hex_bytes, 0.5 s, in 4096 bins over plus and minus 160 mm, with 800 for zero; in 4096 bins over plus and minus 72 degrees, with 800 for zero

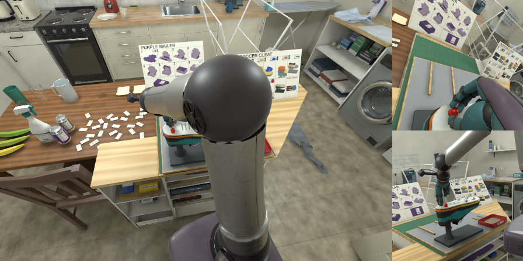R -101 540 515, 0 100 0, 33 0 94, 11, tips 15 32 125, 24 58 125, 6 58 125, -10 41 65, -21 39 59. Base. Camera 770, 0 76 65, 100 0 0

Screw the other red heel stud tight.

7FF7F48108017FBDF2FFF81A8477DE7FE7D27F28047DB7E98008007DF7FD8007DB800800800
